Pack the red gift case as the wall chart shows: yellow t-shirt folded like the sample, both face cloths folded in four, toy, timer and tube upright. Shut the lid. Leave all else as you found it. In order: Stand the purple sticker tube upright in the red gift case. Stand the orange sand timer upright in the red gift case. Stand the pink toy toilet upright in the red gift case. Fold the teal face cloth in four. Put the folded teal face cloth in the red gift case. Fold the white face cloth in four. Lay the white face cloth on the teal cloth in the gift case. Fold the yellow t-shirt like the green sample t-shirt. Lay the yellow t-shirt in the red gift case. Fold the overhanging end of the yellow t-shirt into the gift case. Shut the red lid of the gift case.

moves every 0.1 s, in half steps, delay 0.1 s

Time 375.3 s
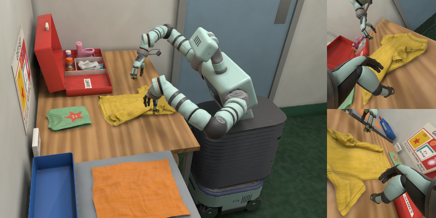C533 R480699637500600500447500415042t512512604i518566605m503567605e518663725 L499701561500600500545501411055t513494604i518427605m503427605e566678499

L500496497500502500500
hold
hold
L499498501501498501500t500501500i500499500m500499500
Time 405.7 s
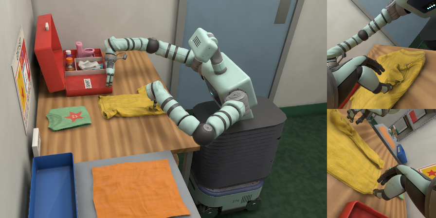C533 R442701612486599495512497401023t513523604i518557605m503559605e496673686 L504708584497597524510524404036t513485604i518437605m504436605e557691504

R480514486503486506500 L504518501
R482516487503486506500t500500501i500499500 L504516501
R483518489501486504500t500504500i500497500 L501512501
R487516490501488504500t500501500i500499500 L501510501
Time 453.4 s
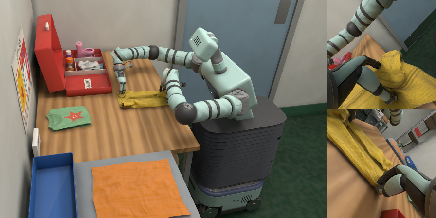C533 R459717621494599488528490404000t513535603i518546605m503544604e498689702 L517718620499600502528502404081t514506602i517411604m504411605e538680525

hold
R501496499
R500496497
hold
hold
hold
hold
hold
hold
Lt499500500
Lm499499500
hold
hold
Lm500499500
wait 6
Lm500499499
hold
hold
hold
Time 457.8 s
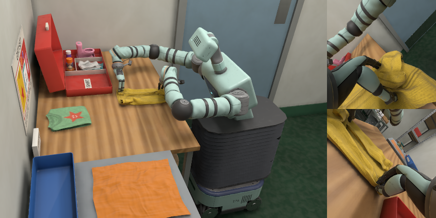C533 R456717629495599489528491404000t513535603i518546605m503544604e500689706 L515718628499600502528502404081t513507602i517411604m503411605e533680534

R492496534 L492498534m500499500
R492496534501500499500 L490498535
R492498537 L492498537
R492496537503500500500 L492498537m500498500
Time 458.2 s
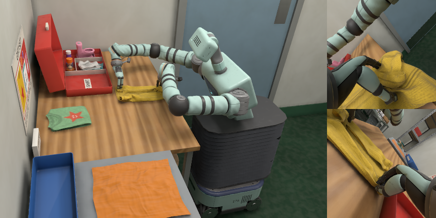C533 R453717637496599490527492404000t513535603i518546605m503544604e501689709 L512718636499600502528502404081t513506602i517411604m503411605e531680542

R490496538 L490498538
R490496538503498500500 L492498540
R490496538 L492498540
R492496537501500499500 L490498538
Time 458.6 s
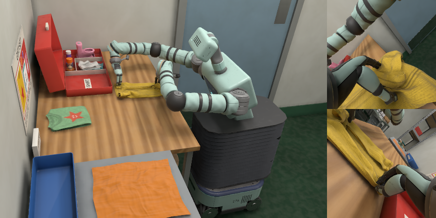C533 R451717646496600492528493404000t513535603i518546605m503544604e502688712 L510718645499600502528502404081t513506602i517411604m503410605e528680551

R492498540 L490498538
R492496540503500500500 L490498538
R490496538 L489498540
R490496538503500500500e497492497 L490498541
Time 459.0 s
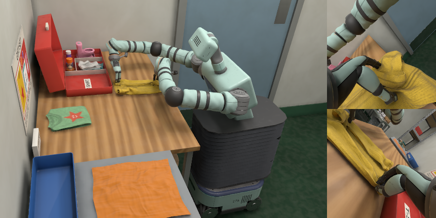C533 R448717655496600493528494404000t513535603i518546605m503544604e504687714 L507718654499600502528502404081t513506602i517411604m503410605e527680561

R490498541504500499500 L492498540m500500499
R490496541 L492498540
R490496538 L490498538
R493496535 L490498535m500499500
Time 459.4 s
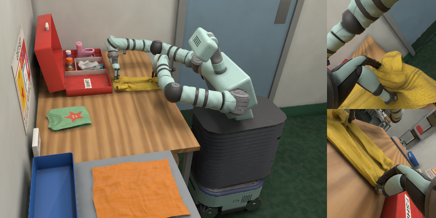C533 R445717664497600494528495404000t513535603i518546605m503544604e504686715 L505718663499600502528502404081t513506602i517411604m503410605e527680570

R494496525503500500500 L493498527t501500500
R499496516e493512487 L497496517
R500496506
L503498500
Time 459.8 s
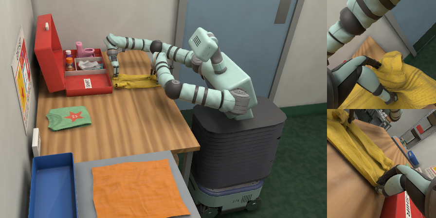C533 R444717669497600495528496404000t513535603i518546605m503544604e504687714 L503718669499600502528502404081t514507602i517411604m503410605e528680575

Lm500500501
R504496499
hold
hold
Lt500499500
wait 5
Lm500501499
hold
hold
hold
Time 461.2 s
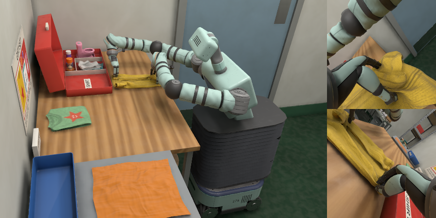C533 R444717669497600495528496404000t513535603i518546605m503544604e504687714 L503718669499600502528502404081t514507602i517411604m503410605e528680575

hold
Lm500500501
hold
L503496500
L503492500
L501486499
L501478499t499500503i500502501m500504500
L500470497t499503502i500501500m500501500
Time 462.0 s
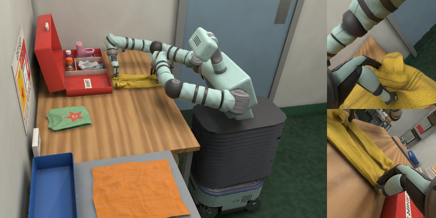C533 R444717669497600495528496404000t513535603i518546605m503544604e504687714 L503716669499600502528502404081t514507603i517411604m503411606e528679575

L499464496t499500502i500502501m500503500
L494458492t500501500i501500500m500499500
L487454487t500498501i500499500
L483458483t500498501i500501500m500501500e503484494
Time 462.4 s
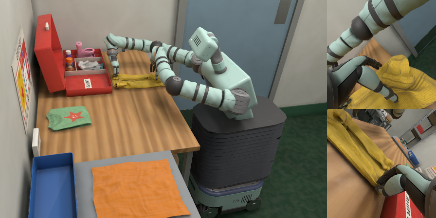C533 R444717669497600495528496404000t513535603i518546605m503544604e504687714 L501707668499600502528502404081t513508604i518413605m503412606e528675575

L479470479501500501500t500492502i500505502m500503500e501490490
L469482472504500504500t500496500i500504500m500504500
L460488466507500507500t500496500m500505500
L453494459507500507500i500501499m500504500
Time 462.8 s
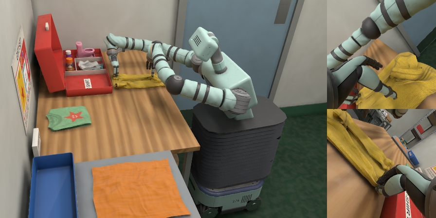C533 R444717669497600495528496404000t513535603i518546605m503544604e504687714 L494703662496600505528506404072t513502605i518418606m503416605e528674571

L443494452507500507500t499498500i500504500m500505500
L440494452507498507500t499497500i500505500m500509500
L440496452507498507500t500496500i500505500m500505500
L445496456507500507500t500492500i500509500m500508500
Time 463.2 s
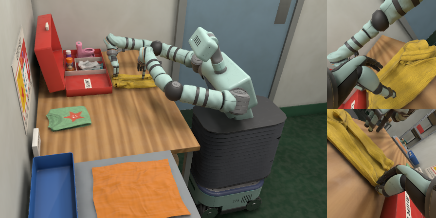C533 R444717669497600495528496404000t513535603i518546605m503544604e504687714 L480703652491599511528513405063t513499605i518423605m504424605e527679565

L449498461504500507500t500491500i500505500
L455500466t500491500i500504500m500505500
L457502469500498503500t500493500i500504500m500505500
L459504473500498503500t500493500i500504500m500505500
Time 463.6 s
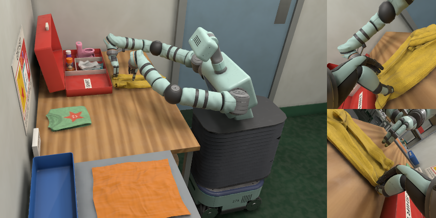C533 R444717669497600495528496404000t513535603i518546605m503544604e504687714 L468703644488599513528515405047t513489605i518429605m504430606e527681565

L462508476499500504500t500497500i500505500m500505500
L463510478t500497500i500505500m500505500
L466512480500500503500t500497500i500505500m500505500
L474510483500498503500t500495500i500505500m500506500
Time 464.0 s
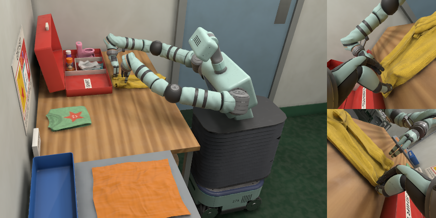C533 R444717669497600495528496404000t513535603i518546605m503544604e504687714 L459706640487598512527516405037t513485605i517435606m504436606e527682571

L486506489500498503500t500499500i500503500m500502500
L494502494t500495498i500504499m500502499
Lt500498500i500503500m500501500
L506496497t500493499i500504500m500503500
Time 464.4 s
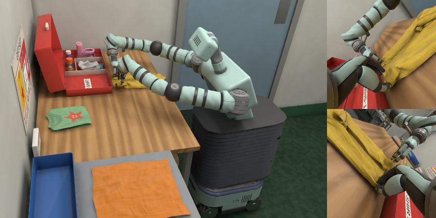C533 R444717669497600495528496404000t513535603i518546605m503544604e504687714 L456708639486598512528516405028t513481604i517440605m504440605e527683573

Lt501489498i500506499m500504499
Lt500501500i501500500m499500500
Li500498500m500499500
hold
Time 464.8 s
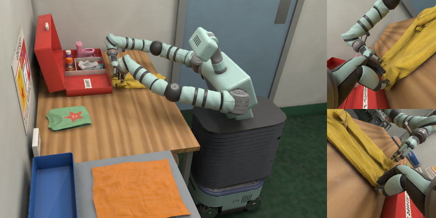C533 R444717669497600495528496404000t513535603i518546605m503544604e504687714 L456708638486598512528516405021t513476604i518443605m503442605e527683572

L507496496
hold
hold
hold
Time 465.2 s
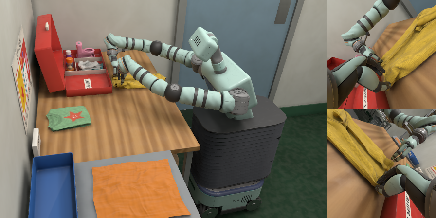C533 R444717669497600495528496404000t513535603i518546605m503544604e504687714 L456708638486598512528516405027t513480604i517441605m504441605e527683571

L504498499
L504502499
L504510499
L503514497
L503516497
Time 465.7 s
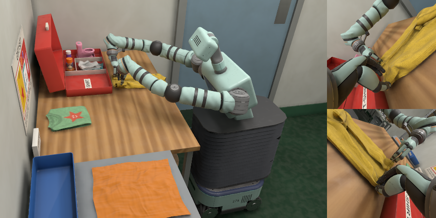C533 R444717669497600495528496404000t513535603i518546605m503544604e504687714 L456710638486598512528516405027t513480604i517441605m504441605e527684572

L504516499
L504514499
L504512499
L506512497
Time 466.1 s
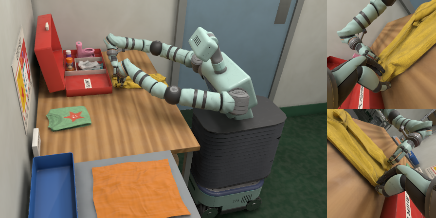C533 R444717669497600495528496404000t513535603i518546605m503544604e504687714 L456714638486598512528516405027t513480604i517441605m504441605e527687572

L506512497
L504510499
L504508499
L506504497
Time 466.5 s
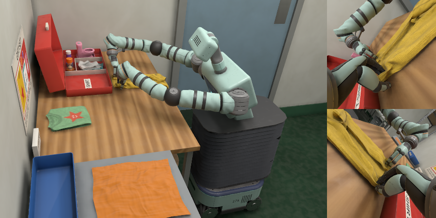C533 R444717669497600495528496404000t513535603i518546605m503544604e504687714 L456717638486598512528516405027t513480604i517441605m504441605e527688571

L506500497
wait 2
Lt500498500i500502500m500502500
Lt500495500m500501500
Lt500498500i500501500m500502500
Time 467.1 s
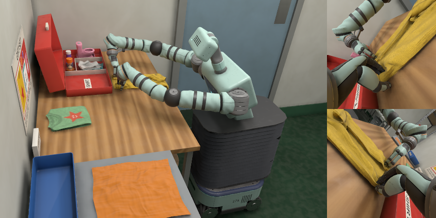C533 R444717669497600495528496404000t513535603i518546605m503544604e504687714 L456718638486598512528516405026t513480604i517441605m504441605e527689571

Lt500498500m500501500
Lt501493498i500505499m500503499
Lt500501500i500501500m500501500
Lt500495499i500503500m500502500
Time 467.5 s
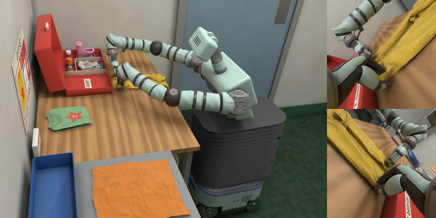C533 R444717669497600495528496404000t513535603i518546605m503544604e504687714 L456718638486598512528516405018t513474604i517444605m504444605e527689571

Lt500491498i500506499m500503500
Lt501485496i500509498m500505499
Li500508497m500505498
Lt501491497i500506498m500505498
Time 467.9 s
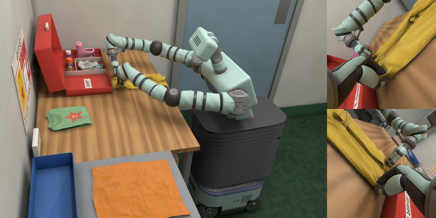C533 R444717669497600495528496404000t513535603i518546605m503544604e504687714 L456718638486598512528516405002t514464601i517451603m504448604e527689571

Li500505499
Lm500502500
Lm500502500
Lt501494498i500506498m500502500
Lm500503500
Lt500493498
Li499507498
Lt500492497
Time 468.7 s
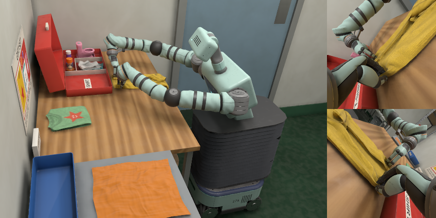C533 R444717669497600495528496404000t513535603i518546605m503544604e504687714 L456718638486598512528516405000t514463602i517451604m504452604e527689571

Lm500503499
Li500508497
hold
Lt501491497
hold
R504494499 L506494497
R506490500 L506492497i499509497m500503499
R504486501 L506486497t500491496
R506482503 L506478497
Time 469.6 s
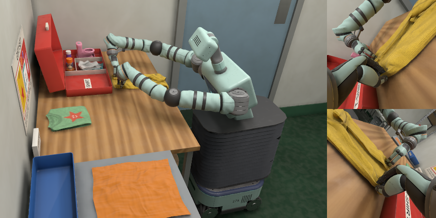C533 R444716670497600496528496404000t513535603i518546605m503544604e504686714 L456717638486598512528516405000t514463602i518451605m503452604e527688571

R506478503 L506474497
R504476501 L506474497m500503499
R504474501 L506474497
R503474500 L506474497
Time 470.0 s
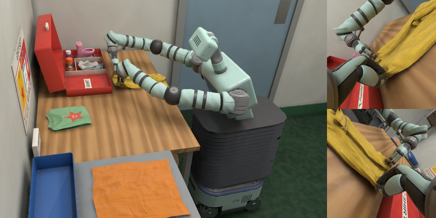C533 R444712670497600495528496404000t513535603i518546605m503544604e504684714 L456712638486598512528516405000t514463602i518451605m503453604e527685571

R503474500 L503474497
R503474500 L501474499
R501474501 L501472499
R499476501 L500474497
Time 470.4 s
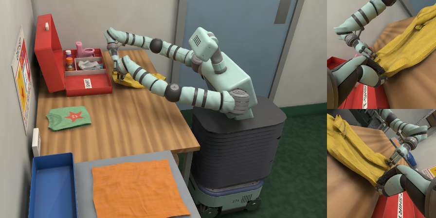C533 R444707671497600495528496404000t513535603i518546605m503544604e504682713 L455707638486598512528516405000t514463602i518451605m503453604e528682574

R500482500 L503480497
R501486499e490506482 L504486499
L506492497
hold
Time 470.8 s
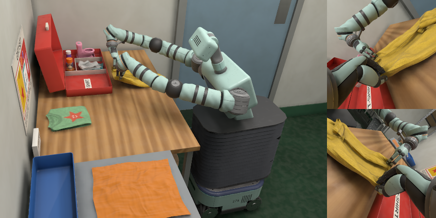C533 R443704671497600495528496404000t513535603i518546605m503544604e503682711 L454704638486598512528516405000t514463602i518451605m503453604e528679576

hold
R504494499
hold
hold
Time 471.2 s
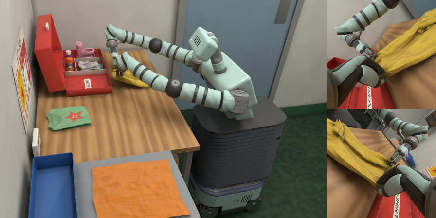C533 R443704671497600495528496404000t513535603i518546605m503544604e503682711 L454704638486598512528516405000t514463602i518451605m503453604e528679576

L507498496
hold
hold
hold
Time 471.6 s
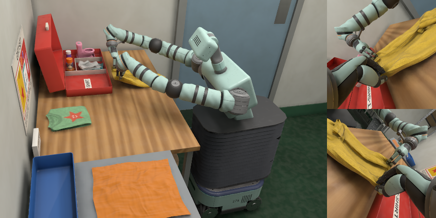C533 R443704671497600495528496404000t513535603i518546605m503544604e503682711 L454704637486598512528516405000t514463602i518451605m503453604e528680576

L507496496
R504496496 L508496494 B500499500
R506496491 L508496491 B500497500
R506498489 L508498489 B500495500
R507498487 L508498486e498500482 B500493500
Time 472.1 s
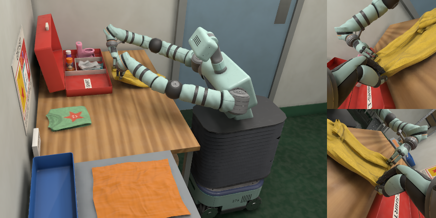C533 R443704670497600496528496404000t513535603i518546605m503544604e502682712 L455704637486598512528516405000t514463602i518451605m503453604e528680575

R510496484 L511496483 B500492500
R510496482 L511494480 B500491500
R510496476 L511496477 B500489500
R510496476 L511498474 B500488500
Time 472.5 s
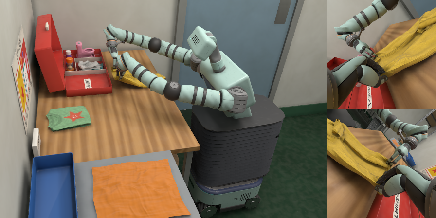C533 R443704670497600496528497404000t513535603i518546605m503544604e501682715 L455704637485598512528516405000t514463602i518451605m503453604e526680572

R510498476 L513498473 B500487499
R511498472 L513496470 B500486499
R513496470 L513496470 B500485500
R513496470 L514496469 B500485500
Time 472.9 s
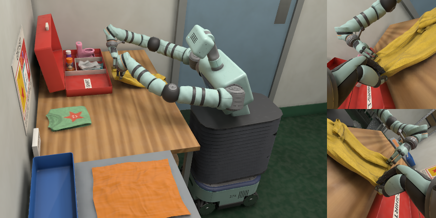C533 R443704671497600496528497404000t513535603i518546605m503544604e499683721 L455704637486598512528516405000t514463602i518451605m503453604e524683569

R513496467 L513496467 B500485500
R513496467 L513498467 B500484500
R513496467 L513498467 B500484500
R513496470 L513496467 B500484499
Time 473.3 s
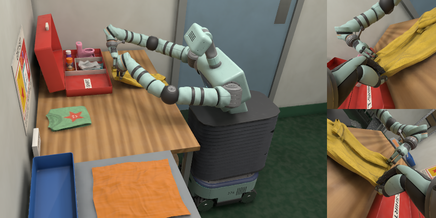C533 R443704670497600496528497404000t513535603i518546605m503544604e496684726 L455704637485598512528516405000t514463602i518451605m503453604e523684568

R513496467 L513496467 B500484499
R511496469 L513496470 B500484500
R510496470 L513496470 B500485500
R511496472 L513496470 B500486500
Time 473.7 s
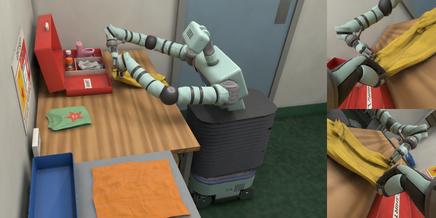C533 R443704671497600496528496404000t513535603i518546605m503544604e493684731 L455704637485598512528516405000t514463602i518451605m503453604e522685568

R513496473 L513496473 B500487500
R511496474 L510496476 B500488500
R508496477 L508498477 B500489499
R508496480 L508498477 B500490499
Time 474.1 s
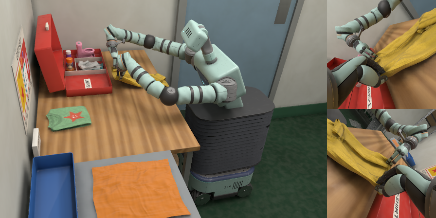C533 R443704671497600496528496404000t513535603i518546605m503544604e491685735 L455704637486598512528516405000t514463602i518451605m503453604e522686569

R508496483 L508496483 B500491500
R507496484 L507496484 B500493500
R506496489 L506496489 B500495500
R506496491 L506496491 B500496500
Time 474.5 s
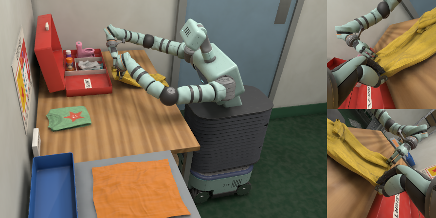C533 R443704671497600496528496404000t513535603i518546605m503544604e489685736 L455704637486598512527516405000t514463602i518451605m503453604e522687570

L506496494
R504496499
R504496496 L504496496 B500499500
R506496494 L506496494 B501498500
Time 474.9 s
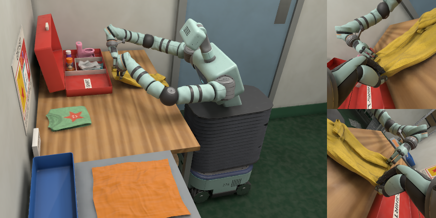C533 R444704670497600496528496404000t513535603i518546605m503544604e489685737 L455704637486598512527516405000t514463602i518451605m503453604e522687570

R507498496 L508498494 B502497500
R510498493 L510498493 B502495500
R513498490 L513498490 B503494500
R513496490 L514496489 B504493500
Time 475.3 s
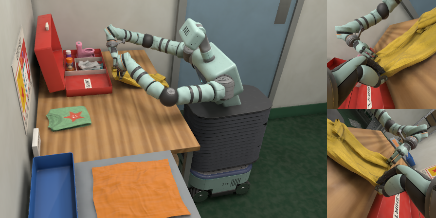C533 R444704671497600496528497404000t513535603i518546605m503544604e488685739 L455704637486598512527516405000t514463602i518451605m503453604e522687569

R514496486 L514496486 B504492500
R518496484 L515496484 B504491500
R518496484 L520496483 B505490500
R520496483 L521496482e511500480 B506489500
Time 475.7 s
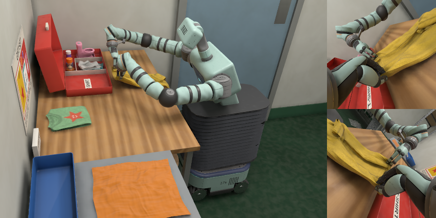C533 R444704671497600496528497404000t513535603i518546605m503544604e485686742 L455704637485598512527516405000t514463602i518451605m503453604e521688568

R520498480 L520498480e513500479 B506488500
R523498480 L520498480 B506488500
R524496479 L524498479 B507487500
R524494479e497496492 L525496477 B507486500
